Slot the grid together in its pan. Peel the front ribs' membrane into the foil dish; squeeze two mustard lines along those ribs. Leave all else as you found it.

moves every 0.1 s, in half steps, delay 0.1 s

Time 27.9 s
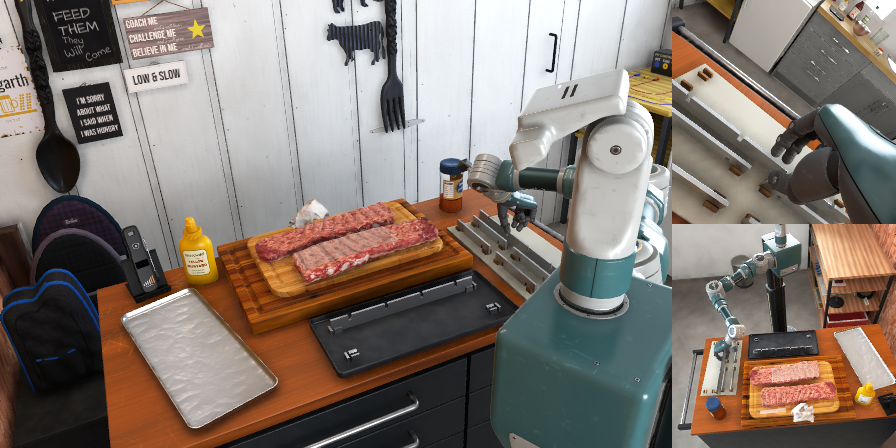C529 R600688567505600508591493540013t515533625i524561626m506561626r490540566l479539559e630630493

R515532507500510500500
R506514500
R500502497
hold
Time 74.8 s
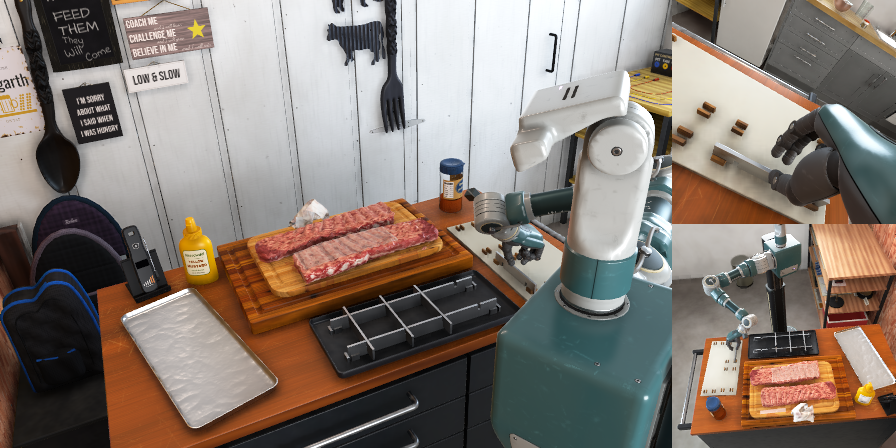C529 R593696539501598520593492536012t515533624i523561626m506560626r490540566l479539560e640624487

hold
hold
hold
R492510491
R487522487
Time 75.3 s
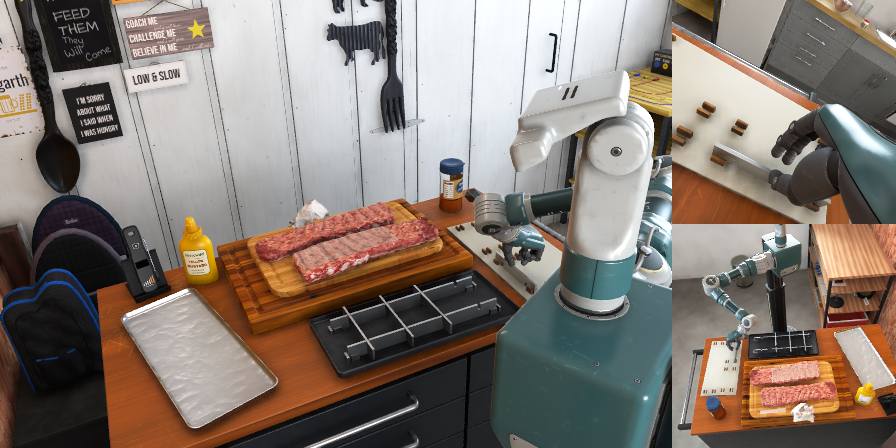C529 R594696539501598520593492535012t515533624i523561626m506560626r490540566l479539560e640624487

R492528489501502499500
R497528494
R500518497
hold
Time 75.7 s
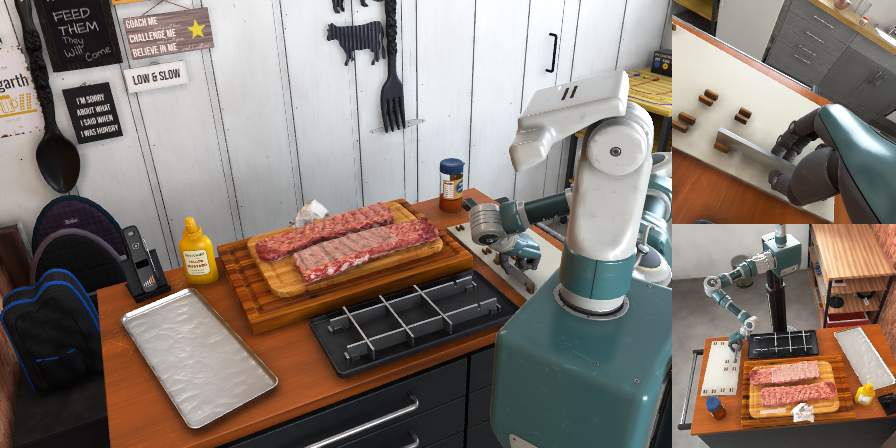C529 R592701537501598521593491534012t515533624i523561626m506560626r490540566l479539560e636624489

hold
Rt500501501i500497500m500497500
Rt500504501i500494500m500495500
Rt500504500m500495500
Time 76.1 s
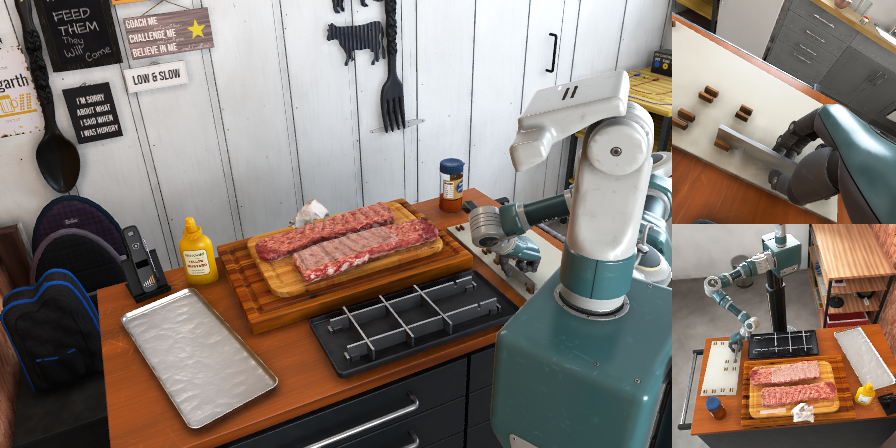C529 R592702537501598521593491534011t515533624i523559626m506559626r490540566l479539560e636624489

Rt500506500i500494500m500494500
Rt500506500i500499500m500500499
Rt500505500
R499500496t501506498i499495498m500496498l500500499
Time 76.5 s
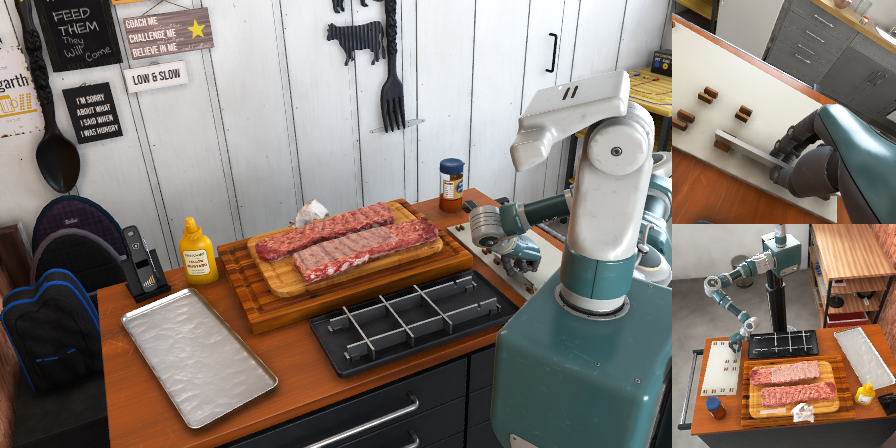C529 R592702537501598521594491534003t515538625i524555626m506556626r490540566l479539560e636624489

Rt501511495i498491497m500491497r500500497l500500498
R500496497t502516493i498488496m500488496l501500497
R500478497m499490495r500500497
R499456496t502517493m499491496r500500497l501501497
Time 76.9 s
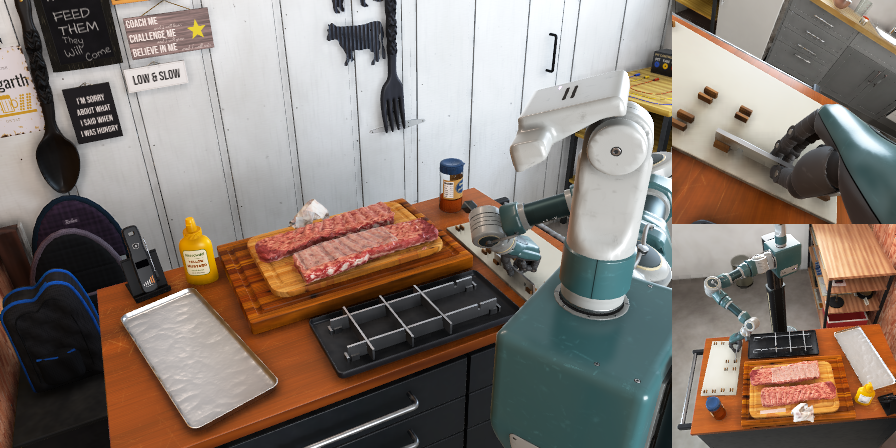C529 R592702537501598521593491534000t515539624i524554626m507554625r490540564l479539557e636624489

R500450494r500500497
R501454496r500500497l500500498
R501472499r500500497l500500498
R500490497
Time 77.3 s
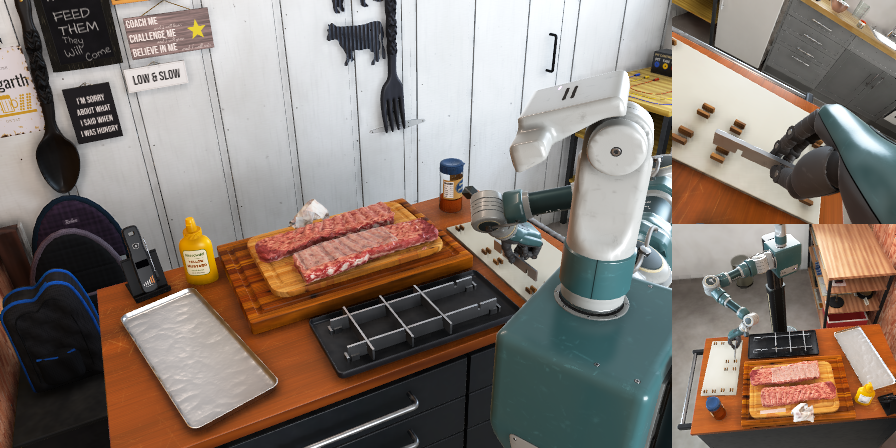C529 R592692537501598521594491534000t515539624i524553626m506554626r490540560l479539555e639624487

R500498497r500501497l500501498
hold
R499494496
R492474491r499501499l500501499
R480452483500498503500
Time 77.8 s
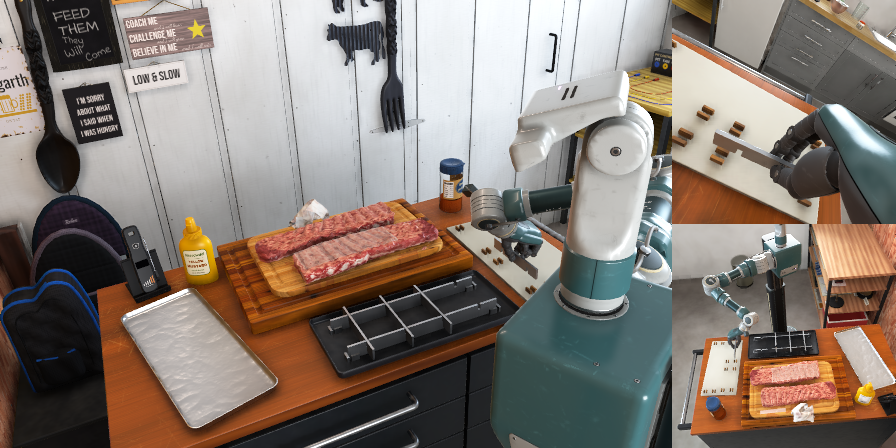C529 R592691537501598521593491534000t515539624i524553626m506554626r491540557l479540552e639624487

R462440470
R447440457499500501500r500502499l500501499
R430456448499500501500
R423480444500498503500
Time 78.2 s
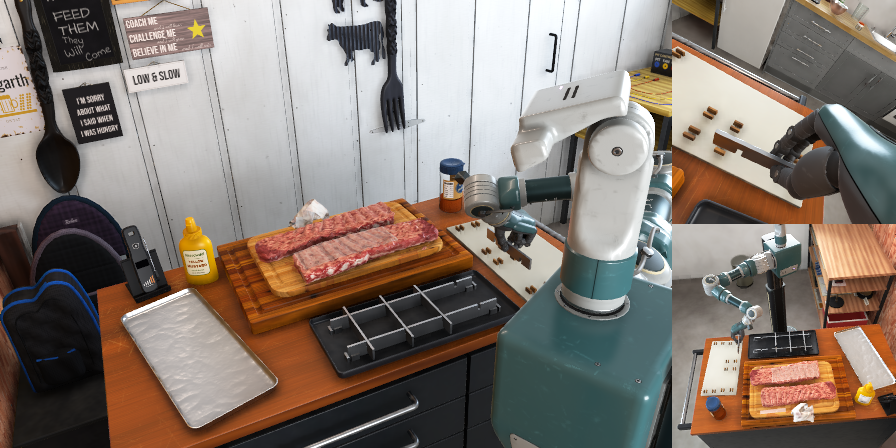C529 R584680532500598521593493535000t515539624i524554626m506554626r490541557l478541552e637622489

R425506442500498503500
R430524445
R441540454499500501500
R455550465
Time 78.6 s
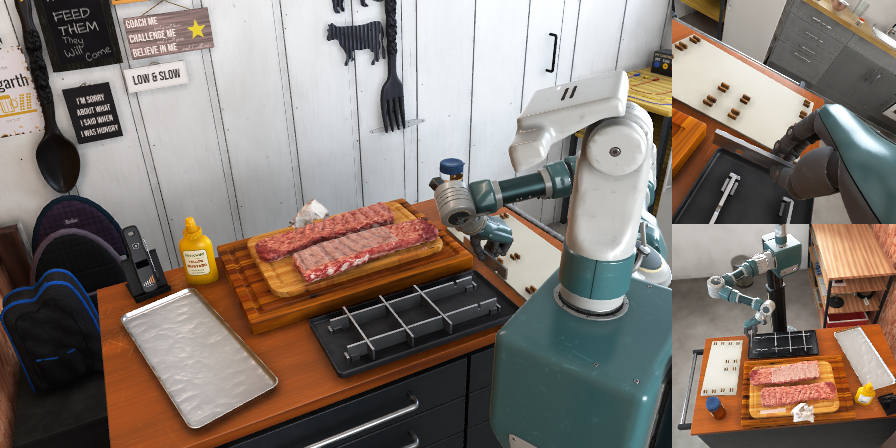C529 R566681519498598521593494536000t515539624i524553626m506554626r490543556l478542551e620618497

R469550477499500501500
R480544483
R489526488
hold
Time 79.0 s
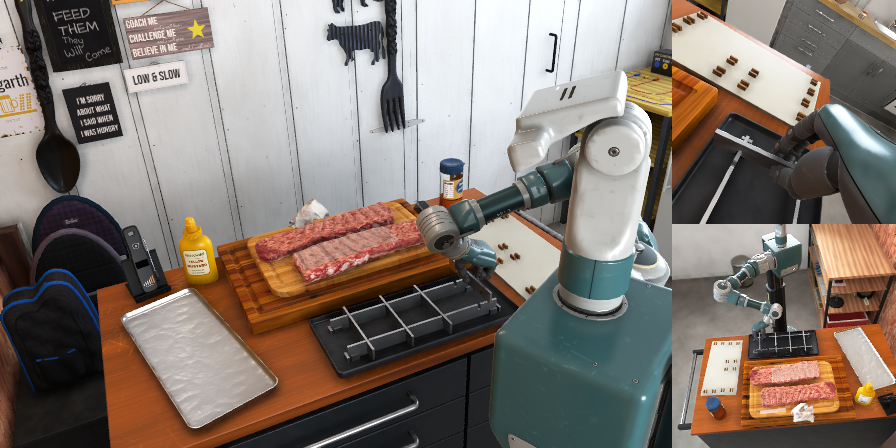C529 R561691515498598520593495536000t515539624i524553626m506554626r490543556l478542551e614619499

R500498497
hold
hold
hold
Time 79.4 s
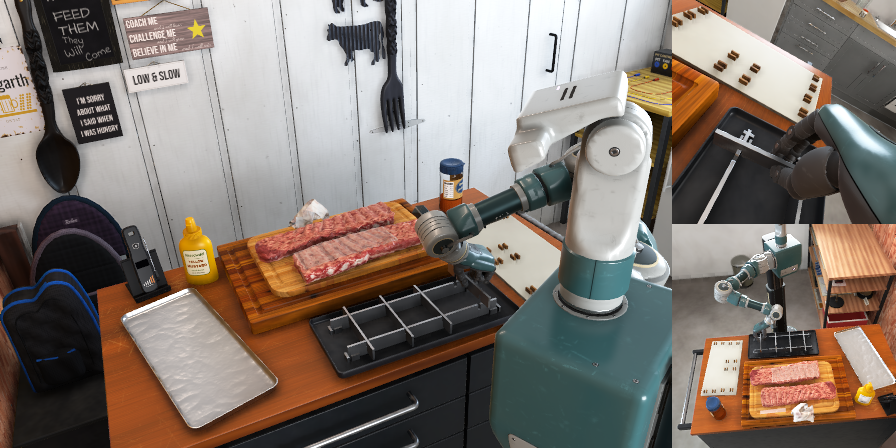C529 R560692515497598520593495536000t515539624i524553626m506554626r490543556l478542551e613620499

R499506496500500503500
R497514497500502506500
R497518497
R500518497
R500516497
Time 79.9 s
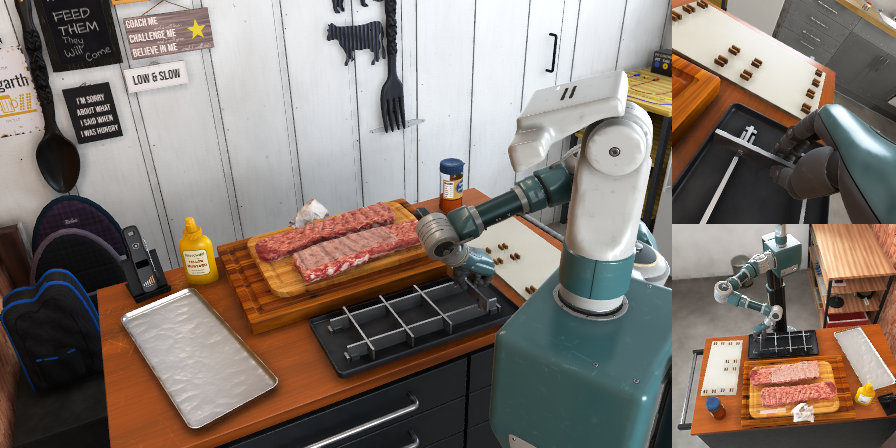C529 R560695515495598520594498535000t515539624i524553626m506554626r490543556l478542551e613621499

R500516497
R500516497
R500516497
R500516497
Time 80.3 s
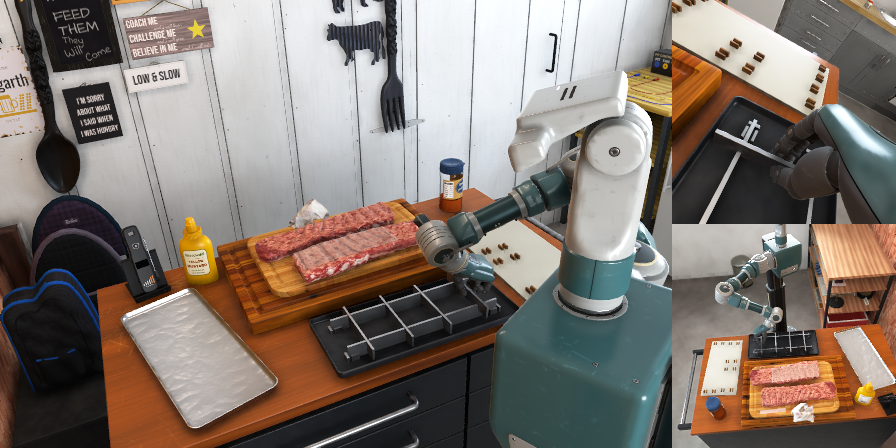C529 R560699515495598520594498535000t515539624i524554626m506554626r490543556l478542551e612622500

R500516497
hold
R500502497
hold
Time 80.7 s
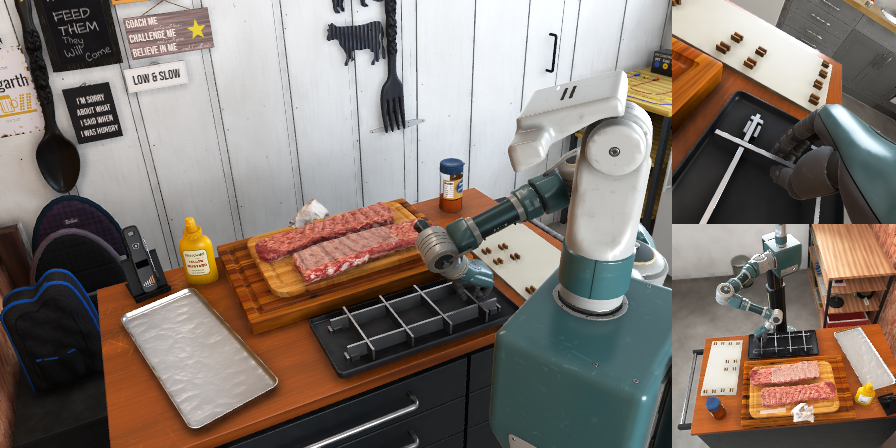C529 R560702515495598520594498535000t515539624i524554626m506554626r490543556l478542551e611623500

hold
Rt502512496i498492497m499493497
Rt501504499i499497499m500498499
Rt500499500i500501500m500501500
Rt500499500i500502500
Rt500498500i500502500m500502500
Rt500498500i500503500m500503500
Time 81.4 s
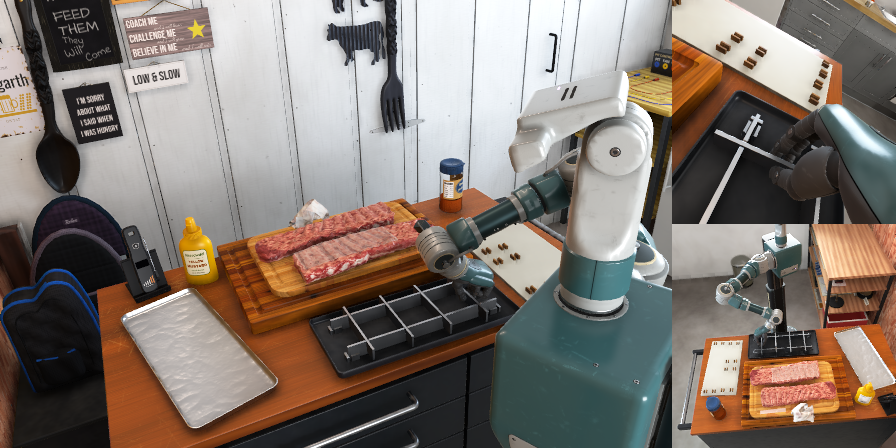C529 R560702515495598520594498535003t515537624i524555626m506555626r490543556l478542551e611623500

Rt500495500i500506500m500506500r500499501l500499501
Rr500497503l500500503
Rt500498500m500503500r500498506l500499504
Rr500499504l501498506
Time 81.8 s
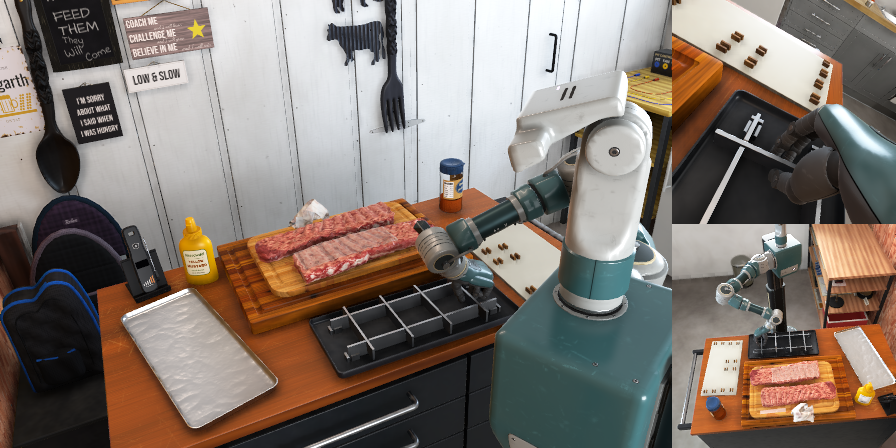C529 R560702515495598520594498535012t515533624i524560626m506560626r490541557l478541552e611623500

R500494497i499500500r500500503
R500472497500498500500r500500502l500499502
R501446499500494500500t500498500i500502500m500502500r500500502l500500502
R501432504500484497500t500492500i500507500m500507500r500500502e528476492
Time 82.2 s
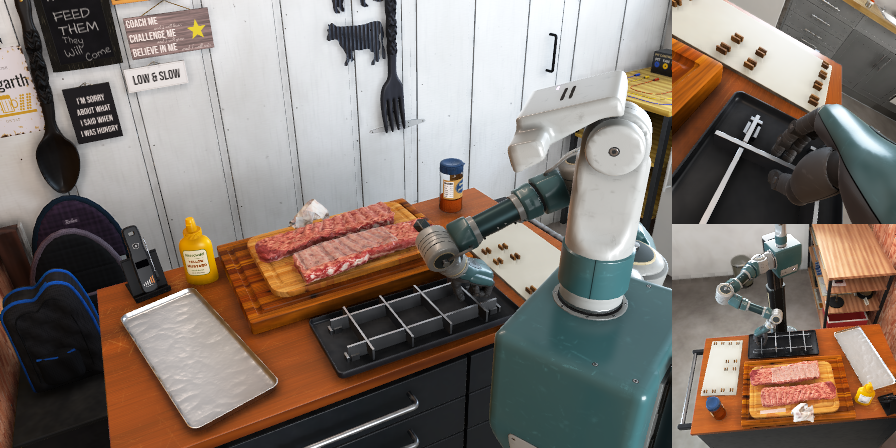C529 R560700515495598519593498536013t515533624i524561626m506561626r490540562l478540557e612622500

R500430511499474496500t500487500i500513500m500513500r500500502e530476491
R500438517497466497500t500483500i500517500m500517500r500500502
R500448520497464497500t500482500i500518500m500518500r500500502l501499501
R498460524499464496500t500481500i500518500m500518500
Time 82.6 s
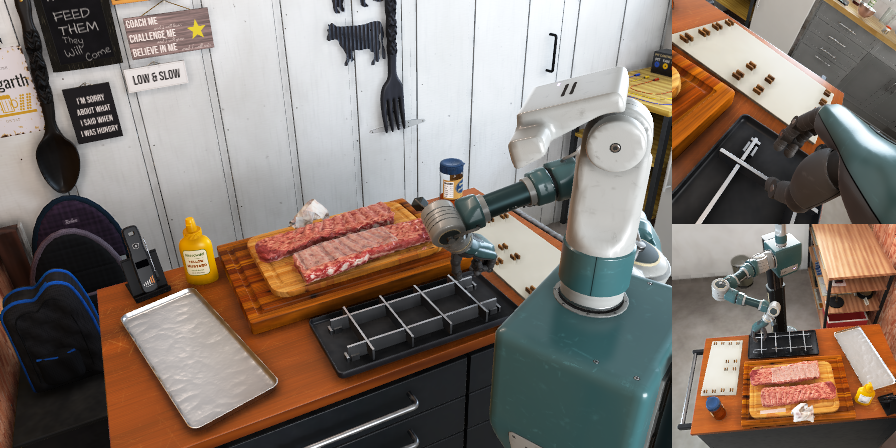C529 R559685518493598517584497555042t515519624i524576626m507576626r490540565l478540559e621618497

R498470527500462497500t500481500i500518500m500518500
R498478530500462497500t500483500i500516500m500516500
R499480531499462496500i500510499
R498484532499462496500m500505499
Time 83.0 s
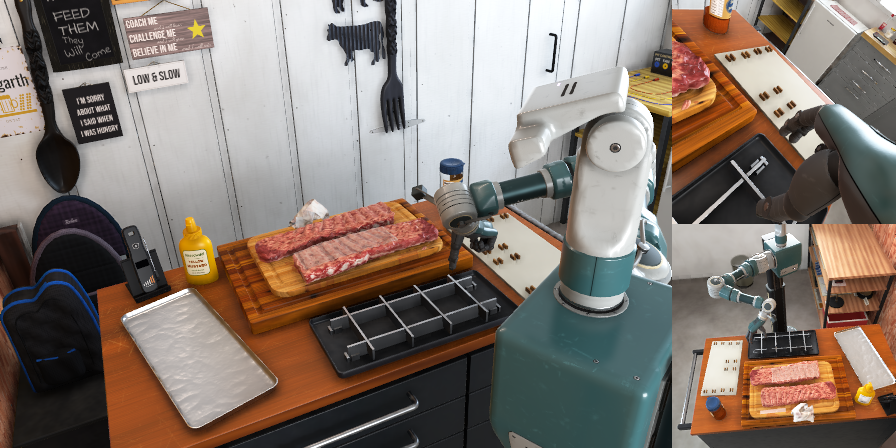C529 R559679524491599514568496574082t515499625i524596626m507595626r490540566l479539560e626618494

R497488534500464497500
R498492535499464499500
R498494535497462497500
R498496535499462496500
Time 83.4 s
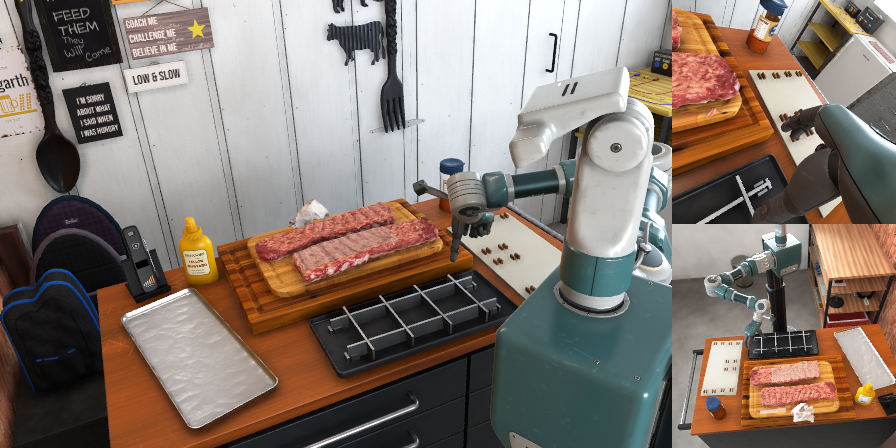C529 R558677533490599509541496591091t515493625i524600625m507600625r490540566l479539560e634620491

R498496535499462496500
R498496535499464499500
R497496537499464499500
R497496537500462497500
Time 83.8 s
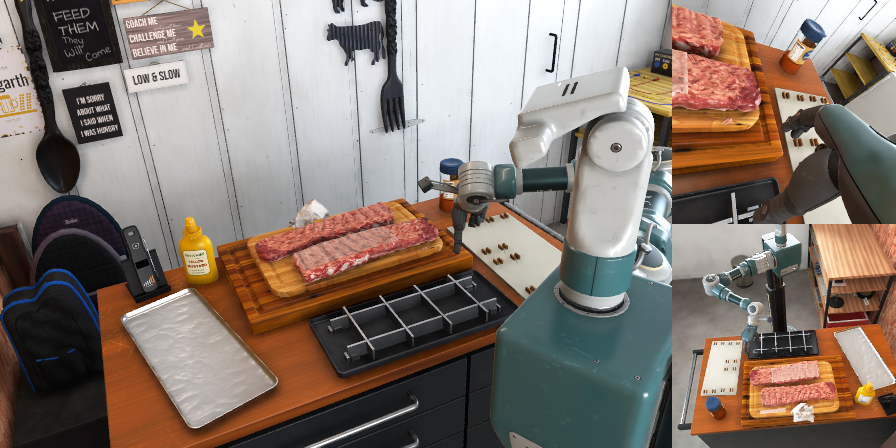C529 R558676541491600504514497599091t515493625i524600625m507600625r490540566l479539560e638621488

R495496535500462497500
R497496534499462496500
R498496535499462496500
R498498535497464497500
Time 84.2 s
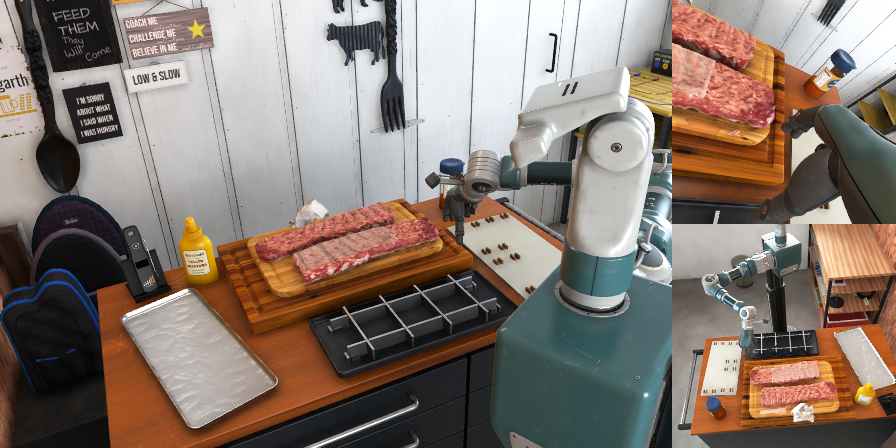C529 R557676549493600501489498599091t515493625i524600625m507600625r490540566l479539560e639622488

R497498531499466499500
R498496518500478500500
hold
hold
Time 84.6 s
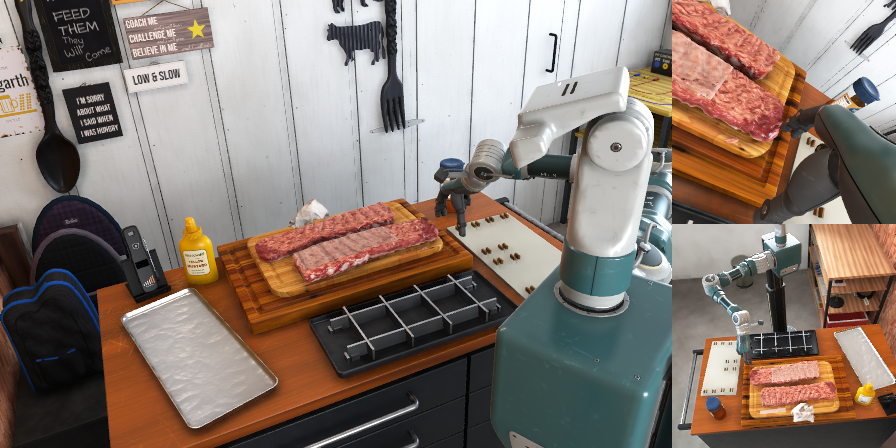C529 R557676556495600498467500594091t515493625i524600625m507600625r490540566l479539560e638621488

hold
B501501500
B506505502
B516513507
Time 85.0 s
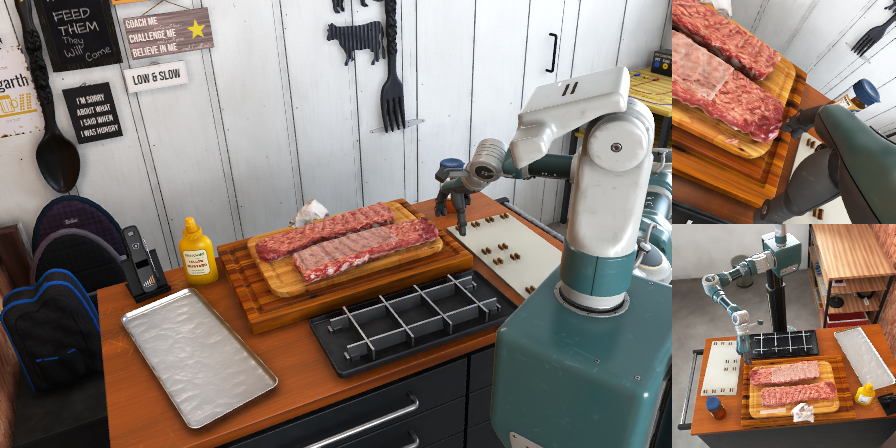C529 R557676555495600498466500594091t515493625i524600625m507600625r490540566l479539560e638622488

B528522513
B538530517
B544536520
B547538521
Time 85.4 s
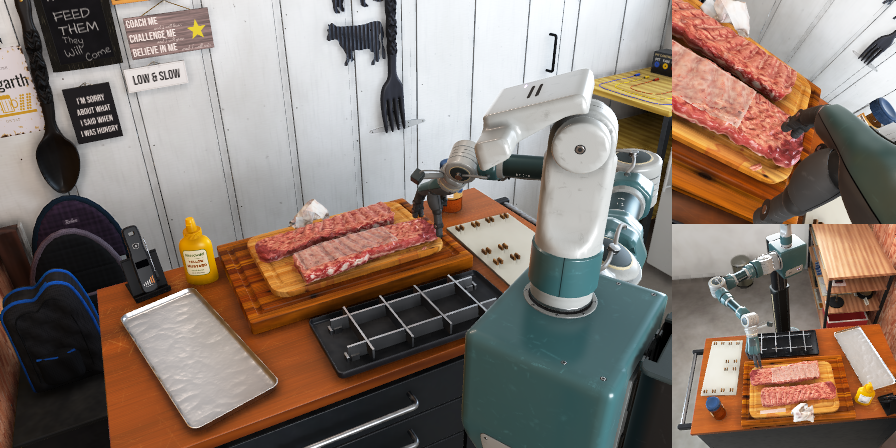C529 R538675555494600498463500593091t515493625i524600625m507600625r490540566l479539560e620621491

B546537521
B543534519
B536529516
B527522512
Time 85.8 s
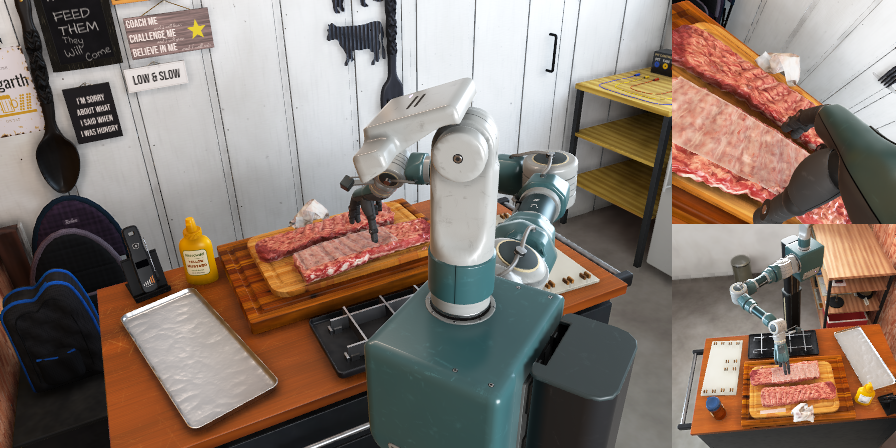C529 R496676553495600498457500590091t515493625i524600625m507600625r490540566l479539560e581622495

B516513507
hold
hold
hold
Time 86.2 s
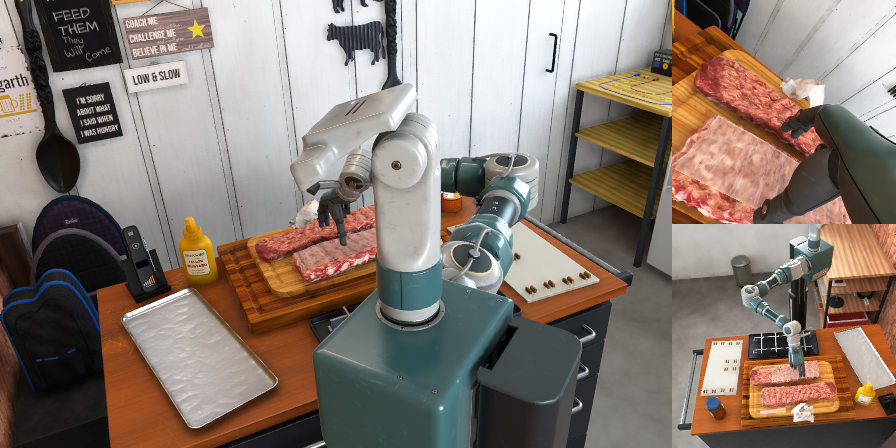C529 R485676552495600498455500589091t515493625i524600625m507600625r490540566l479539560e575622495

hold
hold
hold
hold
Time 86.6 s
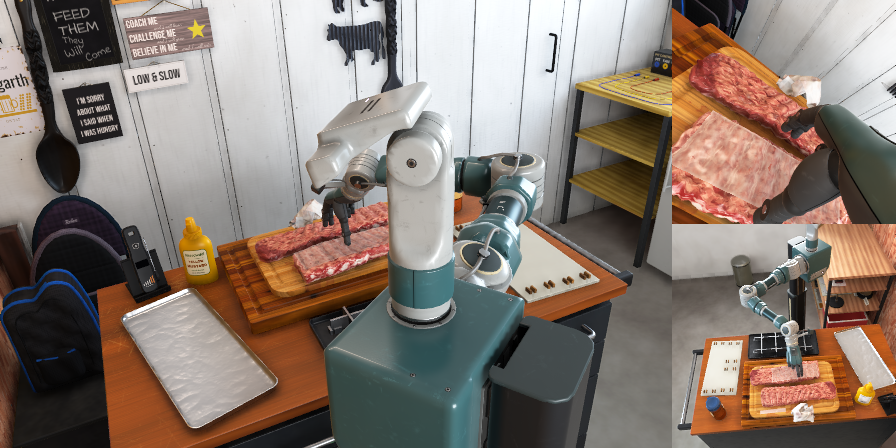C529 R487676552495600497455500590091t515493625i524600625m507600625r490540566l479539560e575622495

hold
hold
hold
R501518499
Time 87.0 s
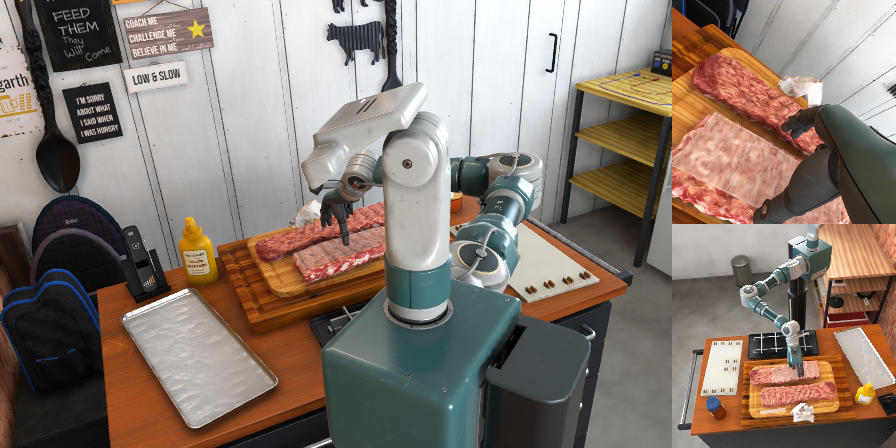C529 R486676552495600497455500590091t515493625i524600625m507600625r490540566l479539560e575622495

R501536501
R504542501
R503536500501500499500
R501530499
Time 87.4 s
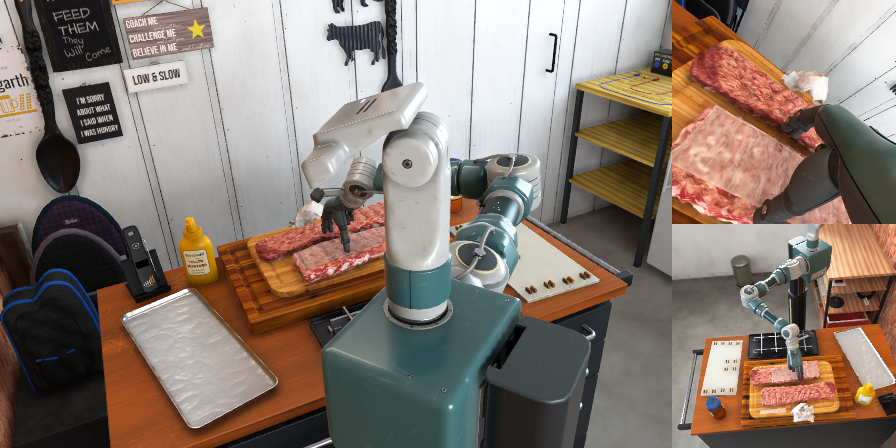C529 R487682553495600497455500589091t515493625i524600625m507600625r490540566l479539560e574622495

R500524497
R501514496
hold
hold
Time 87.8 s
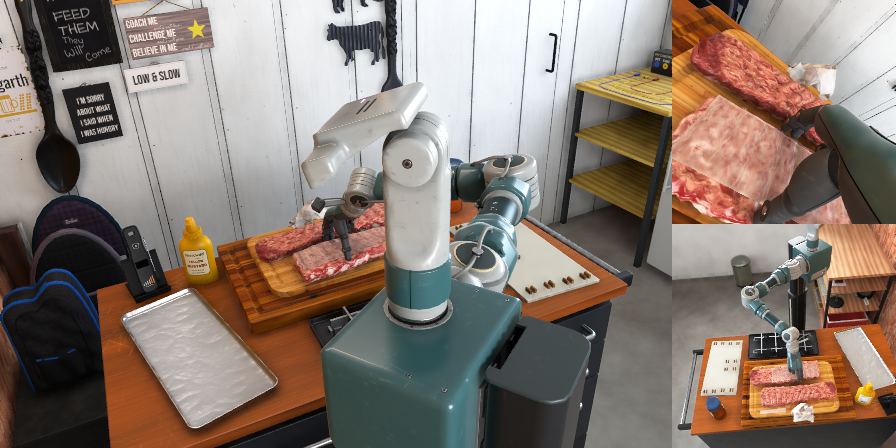C529 R487687553496600498455500589093t515492624i524600625m507600625r490540566l479539560e573623496

hold
Rt500504500i500497500m500497500
Rt500507502i500496501
R500502497t500519503i499490502m500491501r500501498l500500498
Rt501530502i499485502m499486500r500500497
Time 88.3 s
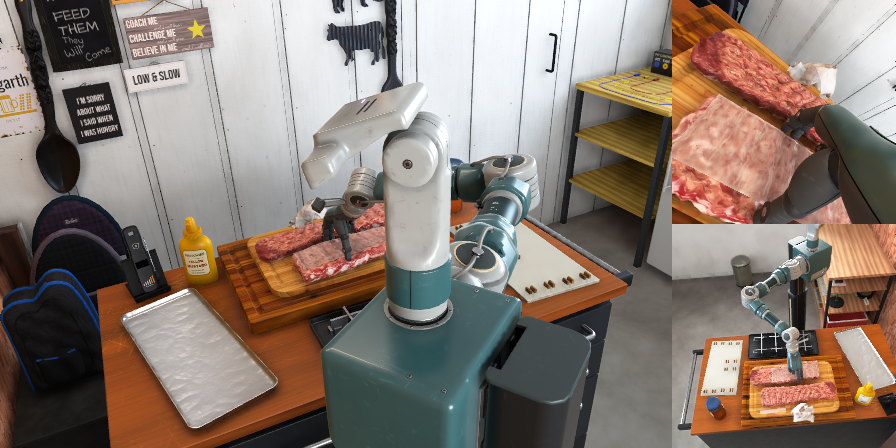C529 R487687553496600497455500589090t515493624i524599625m507598625r490540566l479539560e573623496

Rt501527502l501500497
Ri499490501m500491500r500500497l501501497
Rt501524499i499489500m500490499r500500497
R503508500t501521499m500492499l500500497
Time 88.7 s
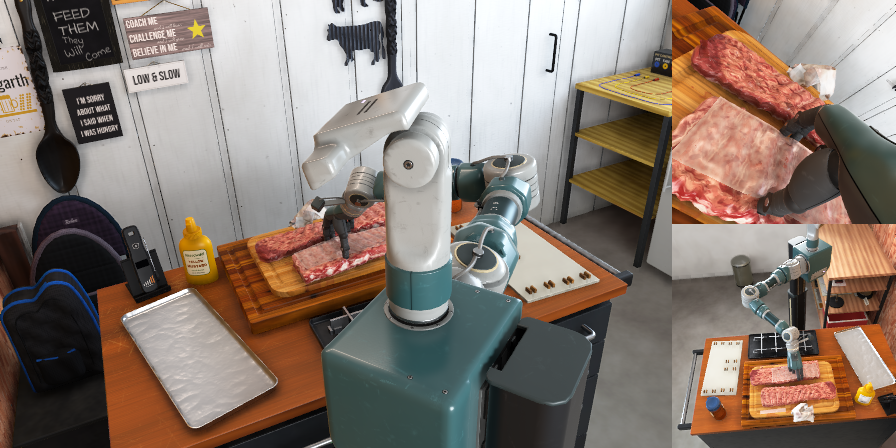C529 R486686553495600497455500589071t515505626i523591627m506591625r490540563l479539557e573622496

Rt502523498i500489500m500491499r500500497l500500498
Rt502520497i500489499m500490499l500500498
Rt502520496i499488499m500489499r500501497l500501498
Rt502519496i499487499m500489498l500501498
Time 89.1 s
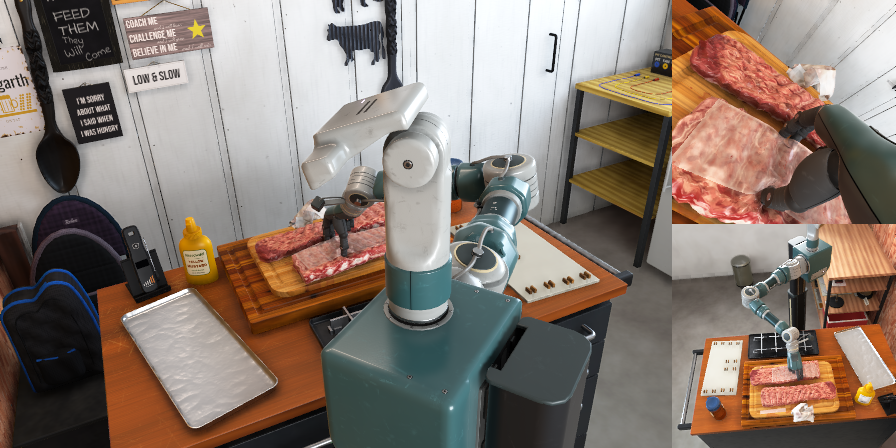C529 R486686553495600497455500589058t515514626i524587626m506587625r490540559l479539554e573622496

Rt502522494i499482498m500483497
R503508497t501514497i500486499m500487499r499501498l500501499
Rt501510498i499489499m500490499r499501500
Rt500497500i500497499m500498500r500500503l500500502
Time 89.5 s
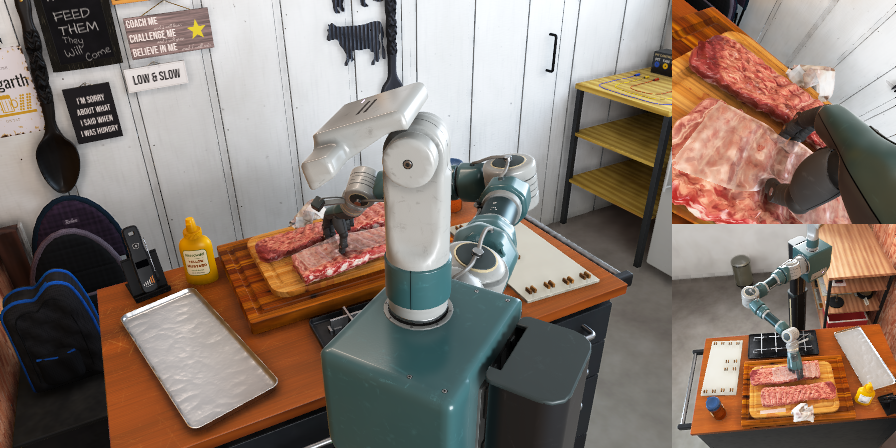C529 R486686554495600498455500589039t515525623i524580626m507579624r490541557l479541552e573622496

Rt500489501i500502500m500503500r500499504l501498505
Rt500487501i500504500m500504501r500499508l500499504
Rt500487500m500503500
Rt500488500l500500502
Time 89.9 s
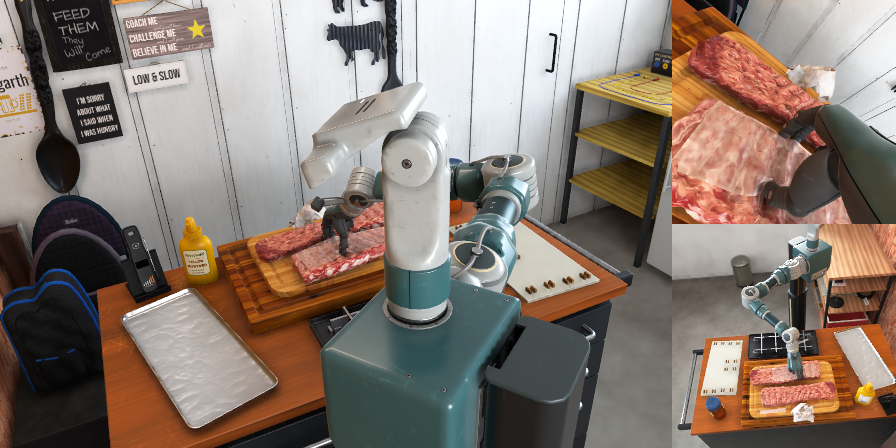C529 R486687554495600498455499589051t515518624i524584625m507584625r490540561l479539556e573623496

Rt500488500m499500500r500500502
Rt500489500m499499500
Rt500497501i500495500m500496500l501500502
Rt500508500i499496500r500500499
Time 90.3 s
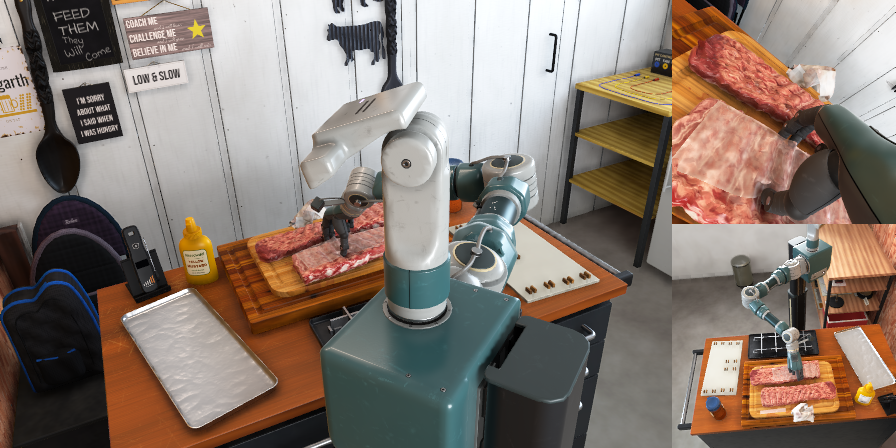C529 R486687554495600498455500589059t515512624i524586625m506586625r490540566l478539558e573623496

Rt501519498i499491500m500492499r500500497l500500499
Rt502527494i499487499m499487497
Rt502527494i499484499m499485497r500500497l501500497
R503506497i499485498m500486497r500500497
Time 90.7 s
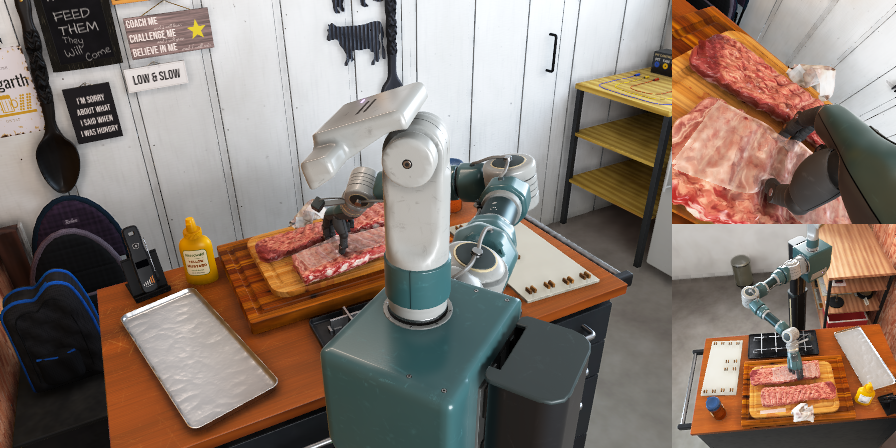C529 R486687554495600498455500589040t516526623i524582625m506581625r490540563l478539557e573623496

Ri499486498m500487498l501501498
R504506493t499499501i499491499m500492499r500500497l500500498
Rt499494503m500494500l500500498
Rt499492503i500496500m500496500r500501497l500500498
